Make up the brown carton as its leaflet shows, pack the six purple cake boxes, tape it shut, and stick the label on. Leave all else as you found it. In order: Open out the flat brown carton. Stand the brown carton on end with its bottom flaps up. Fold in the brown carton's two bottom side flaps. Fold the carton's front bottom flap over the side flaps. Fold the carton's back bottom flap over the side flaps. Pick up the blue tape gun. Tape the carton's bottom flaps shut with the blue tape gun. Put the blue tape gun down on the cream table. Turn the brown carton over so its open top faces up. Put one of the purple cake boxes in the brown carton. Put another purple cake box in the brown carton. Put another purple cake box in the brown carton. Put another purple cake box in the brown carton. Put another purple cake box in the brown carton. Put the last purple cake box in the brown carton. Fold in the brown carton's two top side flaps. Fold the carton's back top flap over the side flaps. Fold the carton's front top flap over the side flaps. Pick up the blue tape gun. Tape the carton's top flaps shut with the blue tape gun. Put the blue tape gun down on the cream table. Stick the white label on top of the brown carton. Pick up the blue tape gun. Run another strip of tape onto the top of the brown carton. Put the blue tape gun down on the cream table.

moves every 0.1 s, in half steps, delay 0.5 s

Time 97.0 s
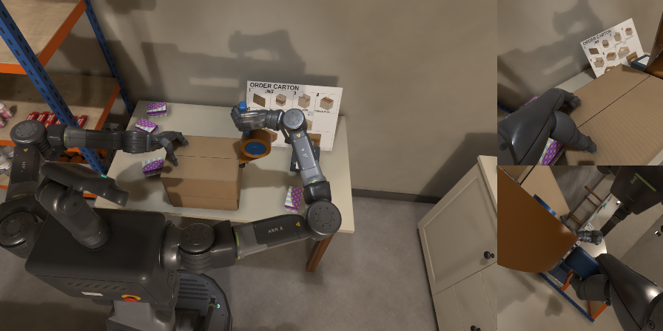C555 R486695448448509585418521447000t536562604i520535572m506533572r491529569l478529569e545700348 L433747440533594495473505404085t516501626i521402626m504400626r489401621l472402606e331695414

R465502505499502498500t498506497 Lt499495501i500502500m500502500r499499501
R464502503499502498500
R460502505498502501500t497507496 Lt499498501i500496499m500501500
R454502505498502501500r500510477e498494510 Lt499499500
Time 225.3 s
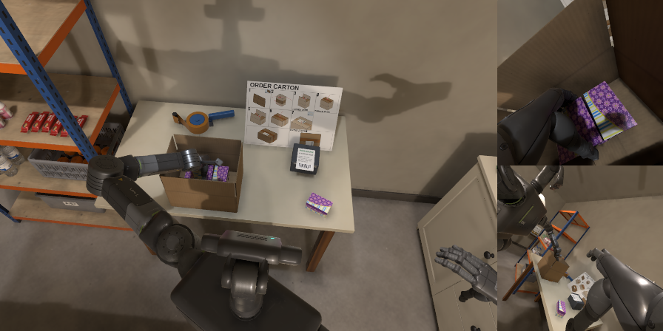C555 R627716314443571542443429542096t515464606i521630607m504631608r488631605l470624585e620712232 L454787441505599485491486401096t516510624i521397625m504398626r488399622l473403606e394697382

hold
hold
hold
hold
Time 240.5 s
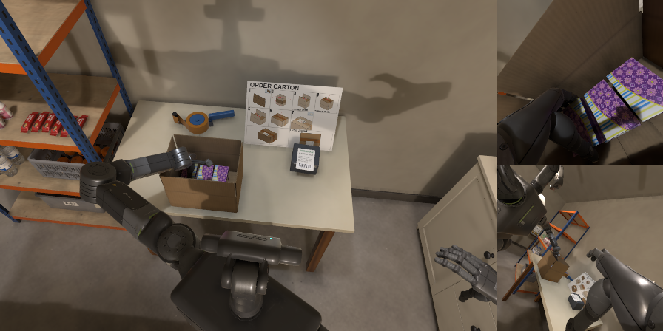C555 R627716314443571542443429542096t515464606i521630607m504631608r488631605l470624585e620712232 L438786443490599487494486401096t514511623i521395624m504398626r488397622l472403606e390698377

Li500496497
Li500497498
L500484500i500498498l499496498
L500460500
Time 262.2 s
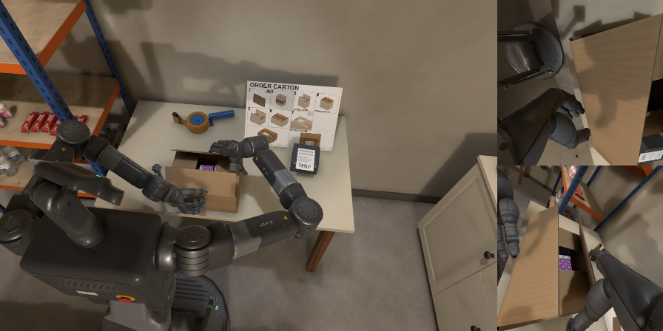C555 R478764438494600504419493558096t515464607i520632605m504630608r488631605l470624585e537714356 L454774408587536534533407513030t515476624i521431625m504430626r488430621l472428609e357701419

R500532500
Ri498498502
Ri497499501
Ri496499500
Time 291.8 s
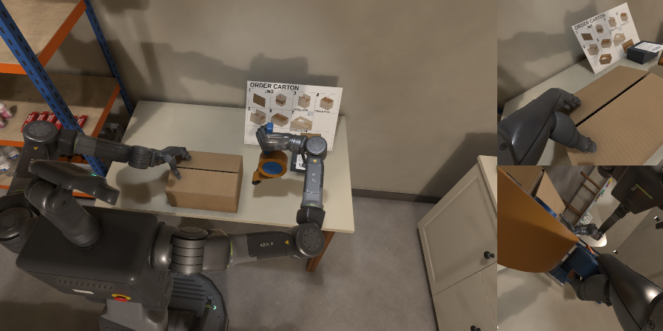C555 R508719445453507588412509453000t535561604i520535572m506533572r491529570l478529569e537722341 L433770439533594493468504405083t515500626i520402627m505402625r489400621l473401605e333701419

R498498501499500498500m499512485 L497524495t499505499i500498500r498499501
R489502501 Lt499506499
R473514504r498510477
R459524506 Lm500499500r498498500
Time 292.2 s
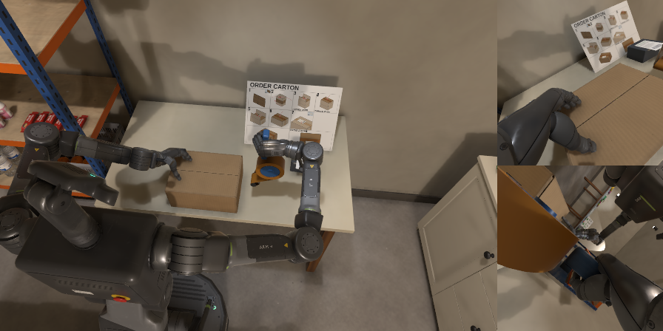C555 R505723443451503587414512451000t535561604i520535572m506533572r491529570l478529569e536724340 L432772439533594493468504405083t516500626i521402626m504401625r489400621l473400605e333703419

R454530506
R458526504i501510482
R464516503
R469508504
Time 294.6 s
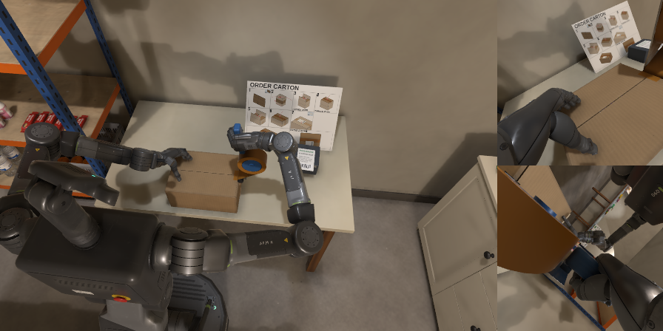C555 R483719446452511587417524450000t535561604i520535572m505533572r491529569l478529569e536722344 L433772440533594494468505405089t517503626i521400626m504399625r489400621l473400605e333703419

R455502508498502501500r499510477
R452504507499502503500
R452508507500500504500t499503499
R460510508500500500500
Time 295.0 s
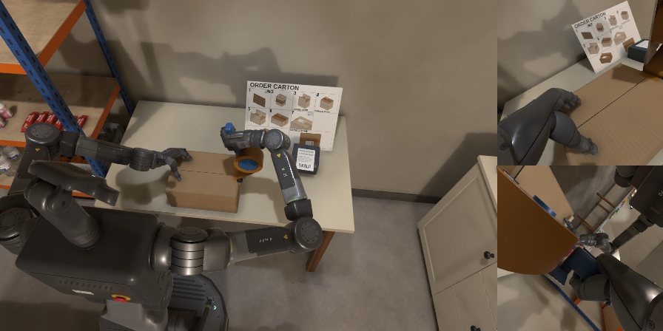C555 R477720446453516587419531450000t535561604i520535572m505533572r491529569l478529569e536721347 L433772440533594494468505405089t517503626i521400626m504399625r489400621l473400605e333703419

R461512507499502498500m500512486 Lt498503499
R460512508499502498500
R459512506499500498500
R459512506501500497500
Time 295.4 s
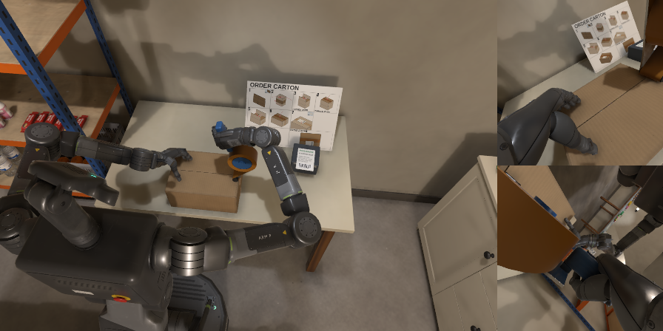C555 R470720447454520587421534450000t535561604i520535572m505533572r491529569l478529569e535720350 L433772439533594494468505405089t517503626i521400626m504399625r489400621l473400605e333703419

R459512506501500497500
R461510507499500498500 L497514495
R470510507500500500500 L497494495e498488501
R476508505l499509475 L500480485498504496500t498503499e491484500
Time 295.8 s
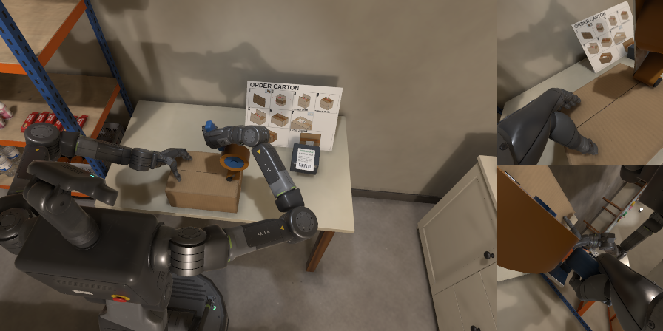C555 R461721448455522587422537450000t535561604i520535572m506533572r491529569l478529569e533721356 L432772439533594494468505405089t517503625i521400626m504398625r489400621l473400605e333703419

R478508501501500502500 L506474466501510488500t499503499i500499499e479494497
R478508499 L509482447503516483500i500499500
R476508500501500502500 L510492436503518479500
R476508500l500510475 L513498432503520479500
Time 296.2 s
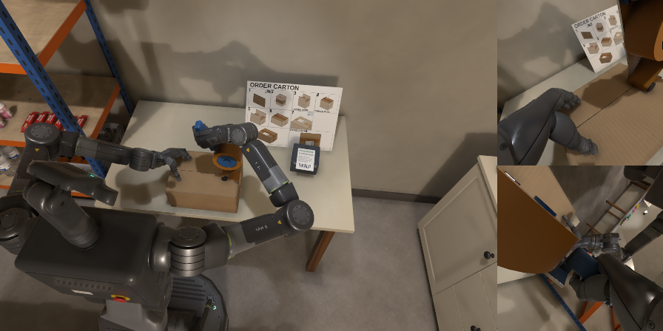C555 R454722449456525586424541449000t535561604i520535572m506533572r491529569l478529569e531720361 L432772439532594493468504405091t516504625i521400626m504398625r489398621l473400605e333702419

R477508502501500502500 L514502430505522478500
R478508501 L515504432505522478500e465594468
R480508500502500504500l500510475 L513504437503518479500e459642440
R482508499501500502500i500510482r498510477 L509504443502516481500e463656420
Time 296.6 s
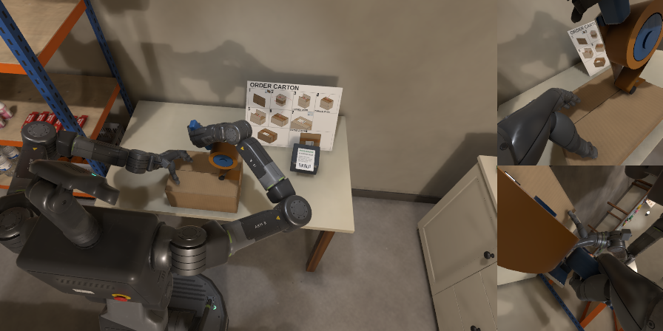C555 R450722450457526586425542449000t535561604i520535572m506533572r491529569l478529569e529721363 L434768431539591491461508408094t515508624i521398625m504399625r488399621l473400605e329705417

R480508500501500502500 L508506446505516482500e475644408
R478508501l501510475 L510512445505516482500e485620410
R478506501501500502500 L509518454503514483500e492590420
R478508501 L506524466503510488500e497564435
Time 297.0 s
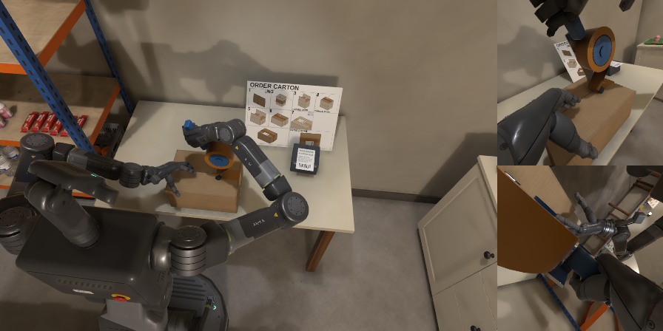C555 R446723450457527586426544449000t535561604i520535572m506533572r491529569l478529569e528721365 L438769418550586488451517415094t515508624i521399626m504399625r487399621l473400605e324715414

R479508503501500502500t499503498i501510482 L503528483501506493500e498544453
R479508503 L501528493e500528467
R486506502 L499518498
Rr499510477 L499514498
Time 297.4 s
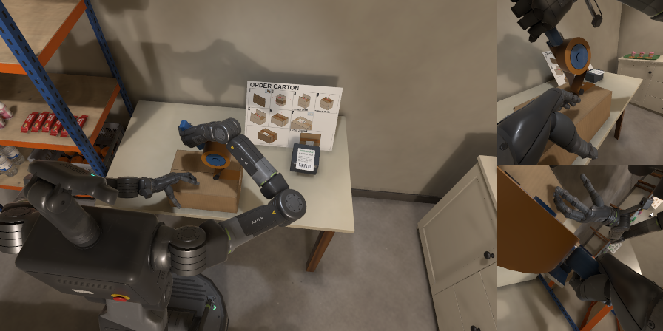C555 R443723451457528586427545449000t535561604i519535572m506533572r491529569l478529569e526720368 L440770407559579484443526422094t515508624i521399626m504399625r487399621l473400605e319744397

R498506501502502504500
Lr497504502
Lr497505502
R498506501l500510475 Lr496505502
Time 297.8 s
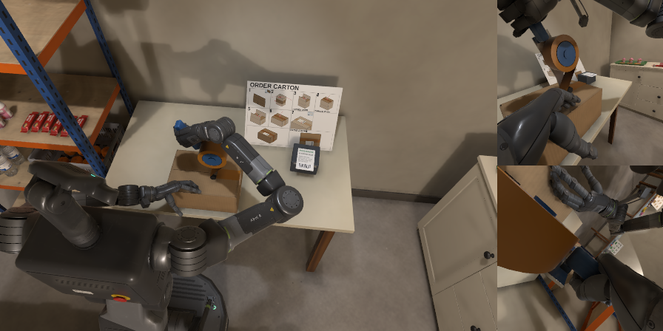C555 R439724451458529586428547449000t535561604i520535572m506533572r491529569l479529569e524720371 L442774402563575482441531425094t515508624i521399626m504399625r489397621l473400605e318754386

R481510502500500500500 Lr496506502
R458516504500498496500
R445520506499498494500 Lr495507502
R443520506499500494500
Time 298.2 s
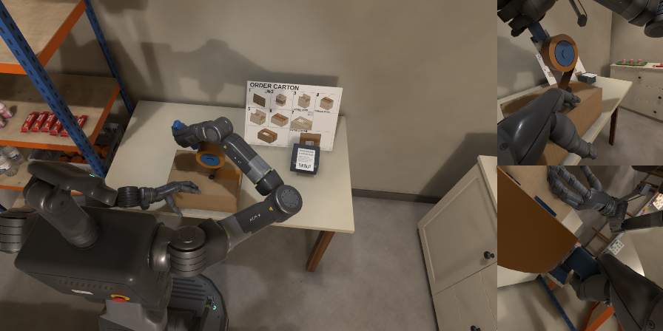C555 R438724451459529586428547449000t535561604i520535572m506533572r491529569l479529569e524720371 L441775402564575483442532425094t515508624i521399626m504399625r490395621l473400605e318755385

R443520506499500494500 Lr495508502
R443520505499500494500
R443520506500500496500 Lr495508502
R443520506500500496500 Lr496509502
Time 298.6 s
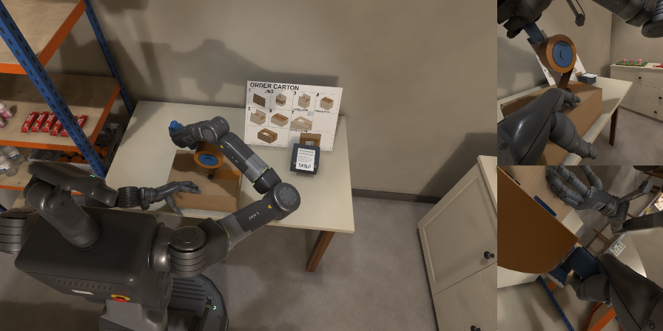C555 R433725451459531586430550448000t535561604i520535572m506533572r491529569l479529569e520720377 L441775402564575483442533425094t515508624i521399626m504399625r489396621l473400605e318755385

R443520505500500496500
R443520505500500496500r498510477 Lr496509502
R443520506501500497500l499509475 Lr496510502
R443520506501500497500
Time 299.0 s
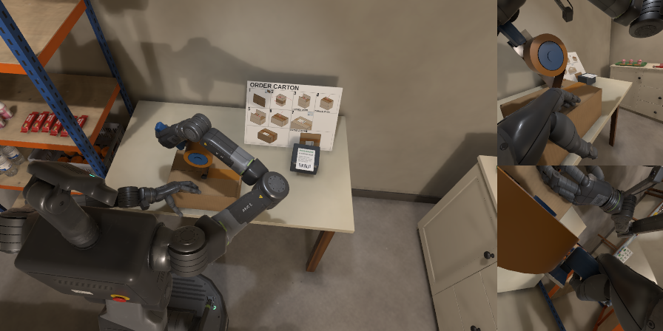C555 R421728452462536585436555447000t535561604i520535572m506533572r491529569l479529569e512719385 L442775402564575483442533426094t515508624i521399626m504399625r488396621l473400605e318755385

R444520504500500496500 Lr495510502
R444520504500500496500
R445518506501500497500m499512486e458500519 Lr495511502
R445518506501500497500l500510475
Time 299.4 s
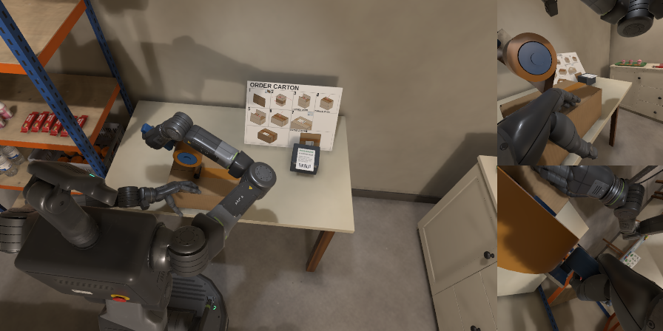C555 R411731453464540584440560446000t535561604i520535572m506533572r491529569l479529569e504718391 L442775402564575483442533426094t515508624i521399626m504399625r488396621l473400605e318755385

R443518505500500496500
R443516505500500496500
R447516505501500497500r499510477 Lr496511503
R456514505501500497500l500510475 Lr496512503
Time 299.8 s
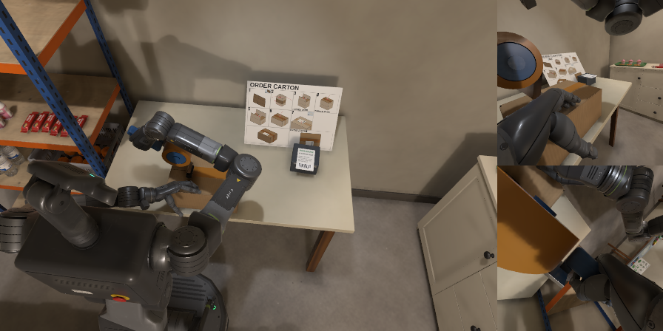C555 R400734453467544584446564445000t535561604i520535572m506533572r491529569l478529569e493716398 L442775402564575483442533426094t515508624i521399626m504399625r488397621l473400605e318755385

R460512503501500497500i501510483
R462512504502500499500
R464512503502500499500 Lr496512502
R466510503500500500500
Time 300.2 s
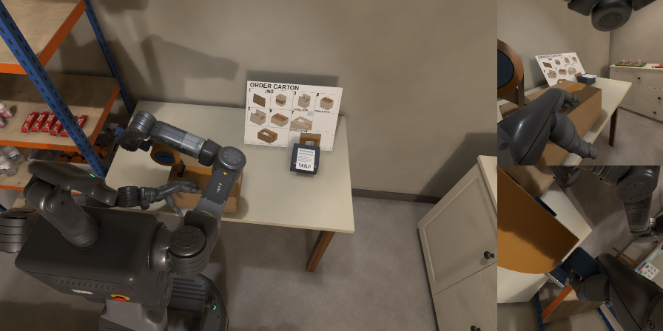C555 R388737454470547583451568445000t535561604i520535572m505533572r491529569l478529569e481713403 L442775402564575483441533426094t515508624i521399626m504399625r487397621l473400605e318755385

R468510502501500502500l501510475e474500501
R472510502501500502500e481490502
R479510503502500499500e487486501 Lr496512501
R483504501501500497500l500510475e481486502
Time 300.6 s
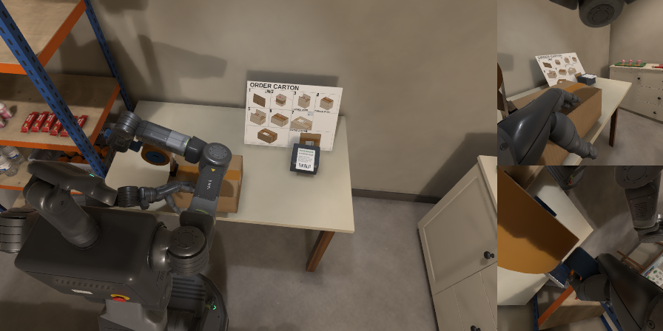C555 R378740455473549583457571444000t535561604i520535572m505533572r491529569l478529569e468712405 L442774402564575483441533426094t515508624i521399626m504399625r488397622l473400605e318755385

R493508499e494488501
R504516498e504492500
R514514498e512490501
R518508496e516488501 Lr496512502
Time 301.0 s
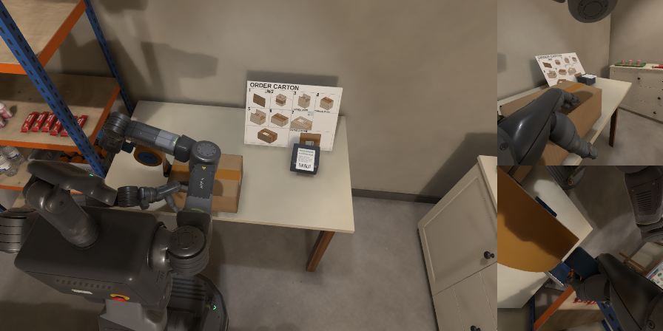C555 R371743456475550583458572444000t535561604i520535572m505533572r491529569l479529569e462710406 L442774402564575483441534426094t515508624i521399626m504399625r488398622l473400605e318755385

R518504496e518488501
R515506495498500496500
R514512498r498510477
R510520498m500512485 Lr496513502
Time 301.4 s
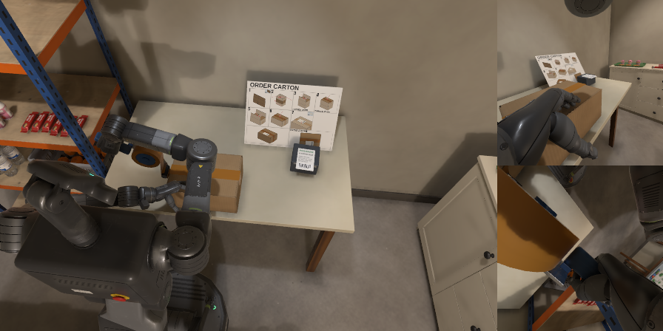C555 R370746456475549583458572445000t535561604i520535572m505533572r491529569l479529569e462708406 L442774402564575483441533426094t515508624i521399626m504399625r488398621l473400605e318755385

R507522497i500510482
R507522497
R508522498
R508522498
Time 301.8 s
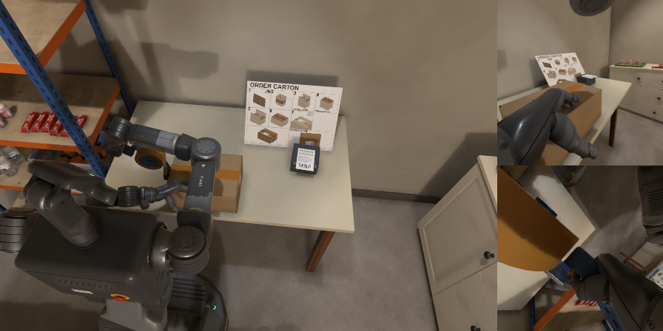C555 R372748456474548584457572445000t535561604i520535572m505533572r491529569l479529569e465707406 L442774402564575483441533426094t515508624i521399626m504399625r488398621l473400605e318755385

Rl499510475
R507504497i501510482
hold
Rm499512485 Lr495514502
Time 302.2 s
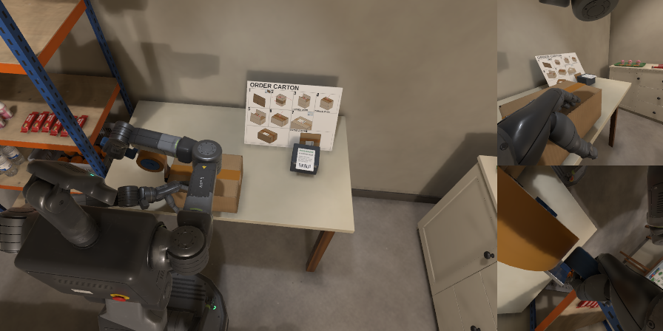C555 R372752456474548584456571445000t535562604i519535572m506533572r491529569l479529569e466710406 L442774402564575483441533426094t515508624i521399626m504399625r488398621l473400605e318755386

R504496498
R491486500498498501500
R478470501500498513500
R474456501502498528500l500510475
R482446499503500540500
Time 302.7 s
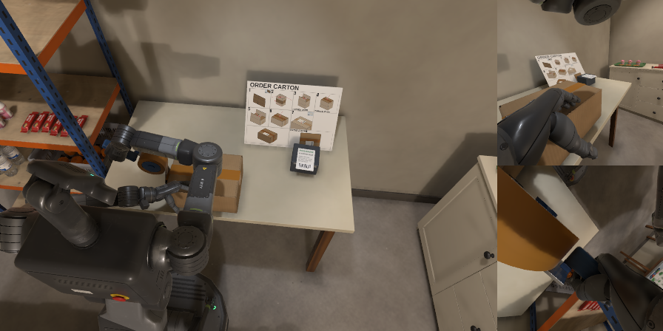C555 R373755456474548584456571445000t535562604i520535572m506533572r491529569l478528569e466712405 L442774402564575483441533426094t515508624i521399626m504399625r488398621l473400605e319755386

R503446497502500547500
R518446496504500551500i501510481 Lr496514503
R526446494504500551500
R524446495505498548500e557542471 L497512499
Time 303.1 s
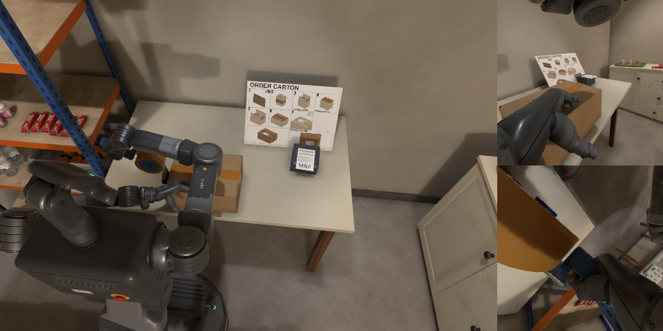C555 R369750457468544584448566446000t535562604i520535572m505533572r491529569l478528569e467714405 L442774402564575483441534426094t515508624i521399626m504399625r487398621l473400605e318755385

R516448497504498531500e534516484 L499490498r496513502e504502498
R508450498501500513500e513490500 L499466498e508500503
R499464498e503482505 L498466496
Re500490504 Lr501498499
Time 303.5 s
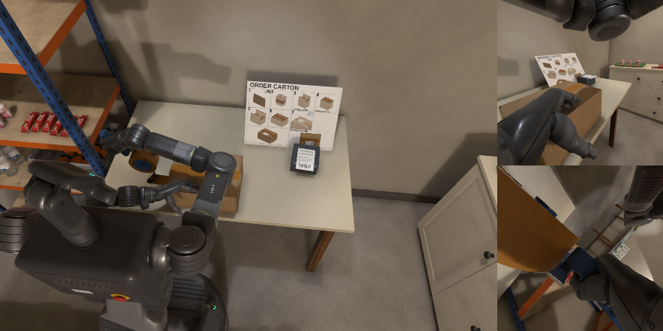C555 R369740456457529585429547448000t535562604i520535572m505533572r491529569l478528569e476720402 L442774402564575483441534426094t515508624i521399626m504399625r487398622l473400605e318755386

Lr503492499
Rl501510475 Lr503491499
Lr501491498
Lr501495499
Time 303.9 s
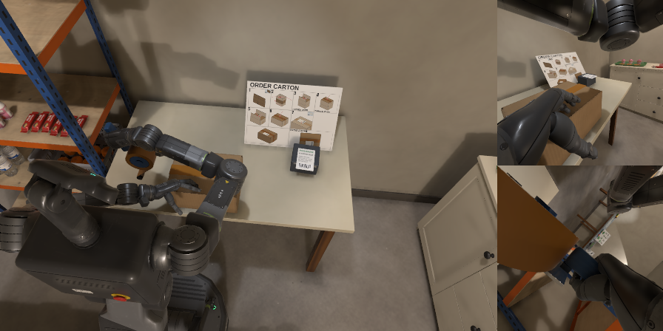C555 R372730456451518586421533448000t535561604i520535572m505533572r491529569l478528569e483724399 L442770402563575482441531425094t515508624i521399626m504399625r484410624l471401605e319755386

R503498497l500510475
L504498498
R503498497
hold
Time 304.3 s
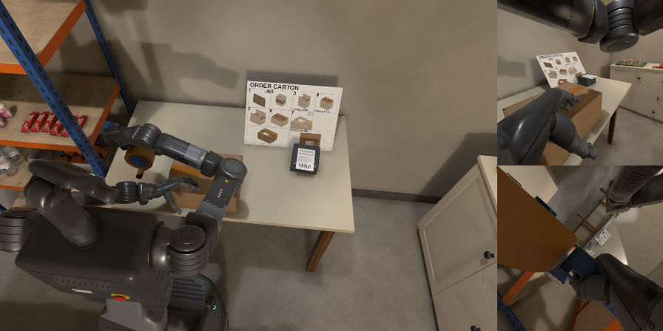C555 R372729456451518586421533448000t535561604i520535572m505533572r491529569l479529569e483724399 L441769402563576481441530425094t515508624i521399626m504399625r487402623l472400605e319755386

hold
hold
R528482518478514506500r499510477 Lt500504499i500495498m500495500r500495500l499495497
R558466539459526512500 Lt500510496i500490495m500489497r500489496l500494496
R572458550451532514500e522476501 Lt500514493i500485492m500485493r500486493l500489493
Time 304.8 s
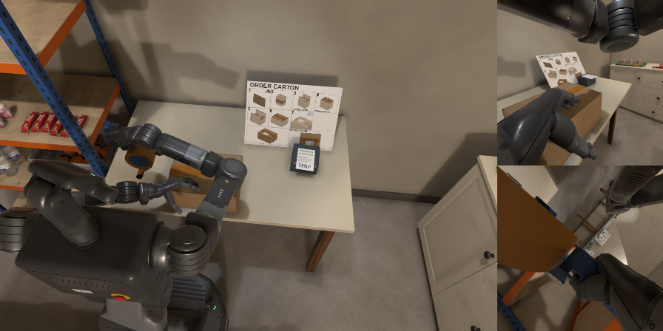C555 R372730456451518586421533448000t535561604i520535572m505533572r491529569l479529569e483725399 L442769402563576481441530425094t515508624i521399626m504399625r488398622l473400605e320755386

R572460550452532516500e519474502 Lt499516491i500483490m500485491r500485491l500486490
R569462549450534516500e517470503 L501500497i500486491m500490493r500491494
R571466549450534516500e515470504 Lr500494496
R571474544452532516500e514474502 Lt501502499m500498499l499496496
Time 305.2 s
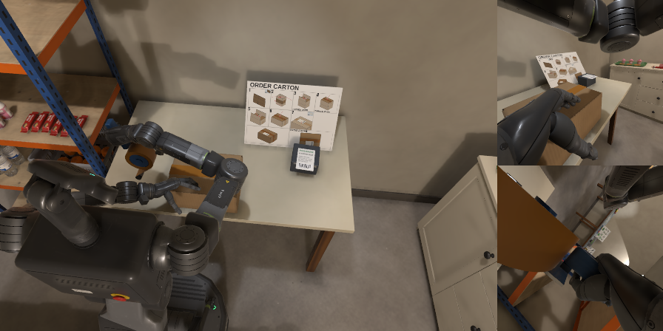C555 R376728459456524587417525451000t535561604i520535572m505533572r491529569l479529569e484725398 L442769402563575481441530425096t515510623i521397625m504396625r488395622l472399604e320755386

R577488542452534516500r498510477e515480500 L500492496l499497497
R578504534452532516500e518488496 L498460492500498500500
R578516530454530515500e519494493 L497426488498494501500
R575526525456528514500e518498492 L491402500492482502500
